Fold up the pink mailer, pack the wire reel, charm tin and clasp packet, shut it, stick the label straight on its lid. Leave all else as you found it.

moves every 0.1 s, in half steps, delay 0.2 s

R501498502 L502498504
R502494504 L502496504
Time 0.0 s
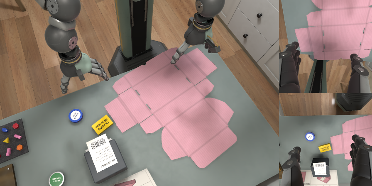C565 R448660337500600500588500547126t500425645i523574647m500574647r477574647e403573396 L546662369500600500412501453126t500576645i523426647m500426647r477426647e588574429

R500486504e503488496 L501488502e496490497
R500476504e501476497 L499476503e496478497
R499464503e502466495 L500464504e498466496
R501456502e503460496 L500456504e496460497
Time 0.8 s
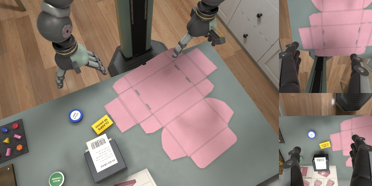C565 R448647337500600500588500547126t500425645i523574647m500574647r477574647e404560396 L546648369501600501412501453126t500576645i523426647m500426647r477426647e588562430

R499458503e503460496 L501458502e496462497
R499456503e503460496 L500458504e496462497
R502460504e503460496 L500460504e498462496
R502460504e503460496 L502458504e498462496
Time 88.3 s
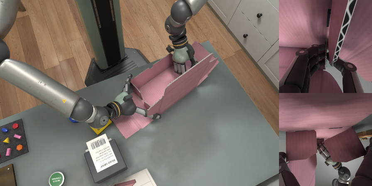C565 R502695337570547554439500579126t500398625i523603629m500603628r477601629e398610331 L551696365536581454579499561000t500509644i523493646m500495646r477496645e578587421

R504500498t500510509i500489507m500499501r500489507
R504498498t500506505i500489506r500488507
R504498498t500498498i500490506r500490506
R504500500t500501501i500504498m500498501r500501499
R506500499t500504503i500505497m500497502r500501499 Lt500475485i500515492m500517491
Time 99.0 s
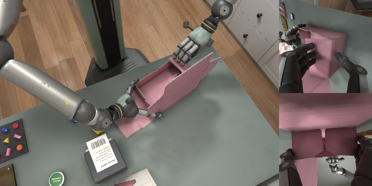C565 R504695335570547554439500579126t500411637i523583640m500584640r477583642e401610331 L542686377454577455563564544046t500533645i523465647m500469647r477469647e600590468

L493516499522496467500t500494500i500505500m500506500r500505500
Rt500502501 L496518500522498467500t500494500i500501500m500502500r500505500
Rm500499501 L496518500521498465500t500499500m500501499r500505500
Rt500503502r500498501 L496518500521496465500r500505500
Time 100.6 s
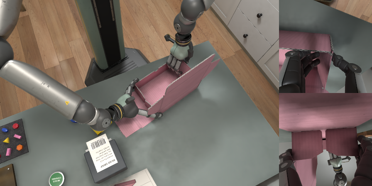C565 R504695335570547554439500579126t500412636i523583640m500584639r477583641e401610331 L542697377511598485580500561023t500518643i523475646m500478646r477480646e582585426

Rt500499499i500504498m500504498r500499500 Lt500494499m500505499
Rt500500501i500502499m500503499 Lt500493498i500503499m500506499r500506499
Rt500503502i500500501m500501500r500498501 Lt500492498i500504499r500506499
Rt500505503i500498501m500499501r500497502 Lt500491497m500507498r500507498
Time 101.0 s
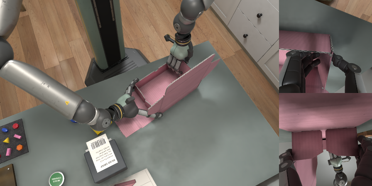C565 R504695335570547554439500579126t500411636i523585639m500586638r477583641e401610331 L542697377511598485580500561021t500517644i523476646m500479646r477480646e582585426

Rt500503502i500499501r500498502 Lt500490497i500505499m500507498r500508498
Rt500502501i500499501r500497502 Lt500490496m500508498
Rt500501500
Rt500500499 Lt500488496i500505499m500509498r500509498
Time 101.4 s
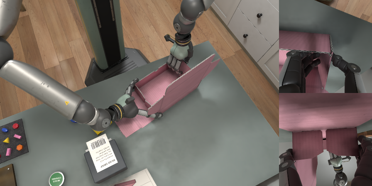C565 R504695335570547554439500579126t500412637i523584640m500586639r477584641e401610331 L543697377512598485580500561019t500516643i523477646m500479646r477481646e582585426

Ri500501500m500501500r500497501
Rr500498501 Lt500487495i500506499m500510497r500510497
Rt500501502i500500499r500498501 Lt500486495i500507499m500510497r500511497
Rt500503503i500498501m500499501r500497502 Lt500485494i500507498m500511497r500511496
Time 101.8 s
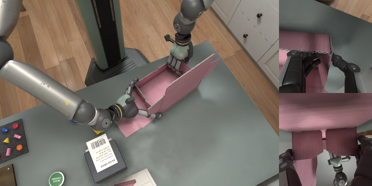C565 R504695335570547554439500579126t500411636i523585640m500587639r477583641e401610331 L543697377512598485580500561018t500516643i523478646m500480646r477482647e582585426

hold
Rt500503502m500498501 Lt500484493i500507498m500511496r500512496
Rt500502501
Rt500501501m500499500 Lt500482492i500508498m500512496r500512496
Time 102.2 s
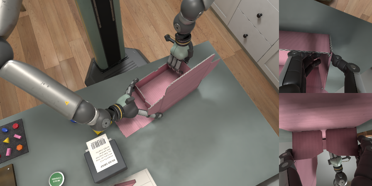C565 R504695335570547554439500579126t500411637i523584641m500586639r477584641e401610331 L543697377512598485580500561016t500515643i523479646m500481646r477482646e582585426

hold
Rm500501500 Lt500481491r500513495
Rt500501501i500500499r500498501 Li500508497m500513495
hold
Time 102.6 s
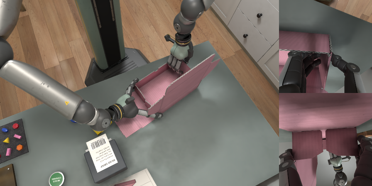C565 R504695335570547554439500579126t500410636i523584641m500585639r477583641e401610331 L543698377512598485580500561015t500514643i523480646m500482646r477483646e582585426

L498500501t500480490i500509497m500513495r500514495
Ri500501500
Lt500479489i500509497m500514495r500515494
hold
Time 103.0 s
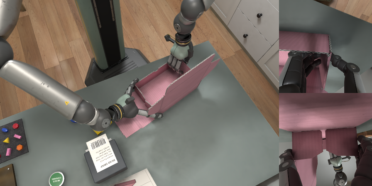C565 R504695335570547554439500579126t500410636i523583640m500587639r477583641e401610331 L543698377512598485580500561014t500514643i523481645m500482646r477483646e582585426

hold
Lt500478489i500510497m500515495r500516494
Lt500477488m500515494r500517493
hold
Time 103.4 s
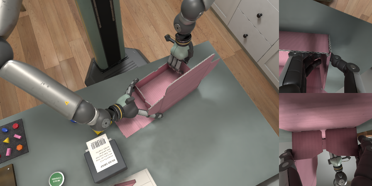C565 R504695335570547554439500579126t500410636i523584640m500587639r477583641e401610331 L543698377512598485580500561012t500513642i523482645m500483646r477484646e582585426

Rt500502501
hold
Rr500499501
hold
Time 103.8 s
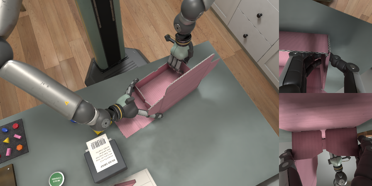C565 R504695335570547554439500579126t500410636i523584640m500587639r477583641e401610331 L543698377512598485580500561010t500512642i523482645m500484646r477485646e582585426

R492492497t500501500r500499500
R478484486t500499500r500499500
R462474476499500503500t500499499i500501499m500501499r500501499 Lt500480490i500510497m500516494r500517493
R448466474496500506500t500498499
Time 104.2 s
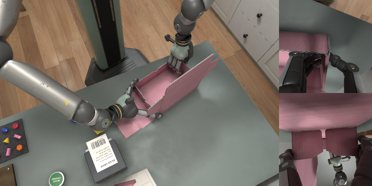C565 R503694334570546554439500579126t500410636i523584640m500587639r477583641e399608331 L543698377511598485580500560009t500511642i523483645m500484646r477484646e582585426

R442454481491502513500t500497497i500505496m500504496r500507495
R443446492486504522500t500494495i500508494m500507495r500510493
R461448506484504528500t500494495i500510494m500508495r500510493
R482452518486504531500t500496496
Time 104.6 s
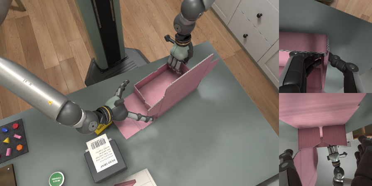C565 R491686329567554551440499580126t500408634i523587638m500589637r477587639e388598331 L543698377511598485580500561009t500510642i523483645m500484646r477485646e582585426

R496456524487504533500t500498498
R500458527485504534500i500501499m500501499
R498470519489504523500
R500488509495502509500
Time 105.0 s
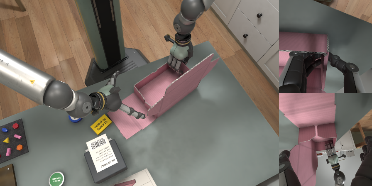C565 R487676332554574541444494583126t500404630i523596633m500595633r477595633e385589331 L543698377511598485580500561009t500510642i523483645m500484646r477485646e582585426

hold
hold
hold
Rt500501501i500498501m500498501r500499501
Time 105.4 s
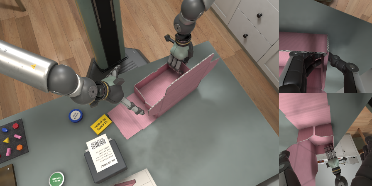C565 R487674334549579538446493584126t500403630i523595633m500596633r477595633e385588331 L543698377511598485580500561009t500510642i523483645m500484646r477485646e582585426

Rt500507506i500493506m500492506r500493506
Rt500515511i500485510m500485510r500485510
R499498503t500519512i500482511m500483511r500482511
Rt500516510i500485509m500485509r500485509 Lt500482491i500510496m500516493
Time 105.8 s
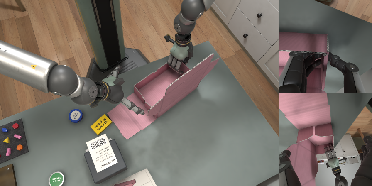C565 R487674334549579538446493584126t500409635i523589638m500589638r477589638e385588331 L543698377511598485580500561008t500510642i523483645m500484646r477485646e582585426

Rm500491505r500491505
hold
hold
R513492509504516509500t500502501i500498500m500498500
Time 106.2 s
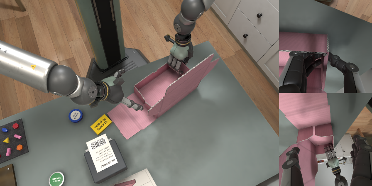C565 R487674334549579538446493584126t500423644i523575646m500575646r477575646e385588331 L543698377511598485580500561008t500510642i523483645m500484646r477485646e582585426

R528488516509534518500t500505500i500495500m500495500r500495500
R534486519510542522500t500508500i500492500m500492500r500492500
R534486519512542521500t500510500i500491500m500491500r500490500
R533486517512542521500t500510500i500490500m500490500r500490500
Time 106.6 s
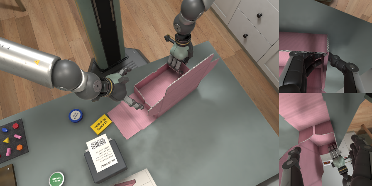C565 R491672336548582532465484592123t500429645i523569647m500569647r477569647e388588330 L543698377511598485580500561008t500510642i523483645m500484646r477485646e582585426

R533488517510540522500t500509500i500490500m500490500r500490500
R532486516510540520500t500508500i500490500m500489500r500490500e546494484
R533486517510540520500t500506500i500489500m500489500r500489500e550492485
R535490517510540520500t500506500i500489500m500489500r500489500e551494486
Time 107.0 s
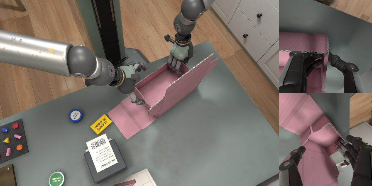C565 R498670339544586525499472596099t500440645i523557647m500556647r477557647e395588327 L543698377511598485580500561008t500510642i523483645m500484646r477485646e582585426

R537490517511540519500t500507500i500489500m500489500r500489500
R537494517511540519500t500508499i500489500m500489500r500489500 Lt500481491i500511496m500518492r500519492
R544498517511540517500t500509499i500489500m500488500r500489500
R551506518512540516500t500509500i500490500m500495500r500490500
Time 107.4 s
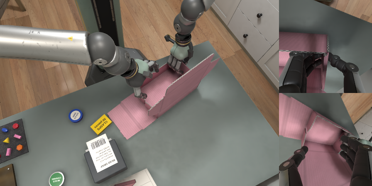C565 R505668342538590521528467590082t500445646i523545647m500545647r477545647e403587325 L543698377511598485580500561008t500510642i523483645m500484646r477485646e582585426

R558514519513540514500t500510500i500495500m500495500r500495500
R565522520512536510500t500510500i500496500m500496500r500496500
R564528518510530506500t500510500
R562530519507524505500t500502500i500497500m500498500r500497500
